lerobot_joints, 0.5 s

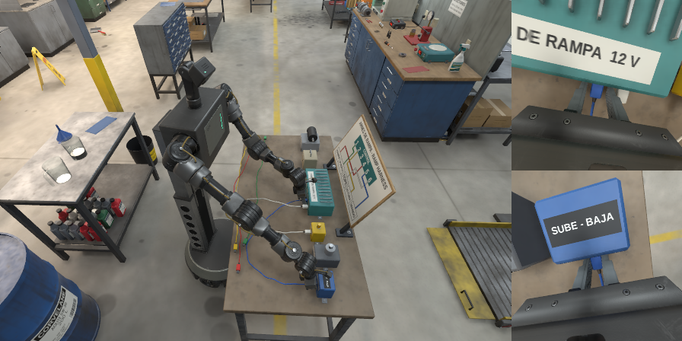R joints 58 13 18 10 -1 -56 -33, 715 -416 914, 26 6 -96, 22 -97 -1, 19. L joints 30 -5 -30 67 -7 -85 50, 602 67 914, 26 6 -96, 22 -97 0, 35. Torso joints 938. Base. Camera 617 -957 2163, -20 67 -71, 96 27 -2
{"right_j1.pos": 57.9, "right_j2.pos": 12.8, "right_j3.pos": 17.7, "right_j4.pos": 10.0, "right_j5.pos": -0.6, "right_j6.pos": -55.8, "right_j7.pos": -33.4, "right_grip.pos": 17, "left_j1.pos": 30.3, "left_j2.pos": -4.8, "left_j3.pos": -30.0, "left_j4.pos": 67.3, "left_j5.pos": -7.4, "left_j6.pos": -84.7, "left_j7.pos": 49.9, "left_grip.pos": 32, "t1.pos": 938.4, "forward.pos": 0.0, "left.pos": 0.0, "turn_left.pos": 0.0}

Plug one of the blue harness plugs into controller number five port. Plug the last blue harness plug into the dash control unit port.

{"right_j1.pos": 58.2, "right_j2.pos": 12.7, "right_j3.pos": 17.8, "right_j4.pos": 10.2, "right_j5.pos": -0.8, "right_j6.pos": -55.6, "right_j7.pos": -33.4, "right_grip.pos": 0, "left_j1.pos": 31.0, "left_j2.pos": -5.1, "left_j3.pos": -29.6, "left_j4.pos": 65.6, "left_j5.pos": -7.4, "left_j6.pos": -83.7, "left_j7.pos": 49.6, "left_grip.pos": 32, "t1.pos": 938.5, "forward.pos": 0.1, "left.pos": 0.0, "turn_left.pos": 0.0}
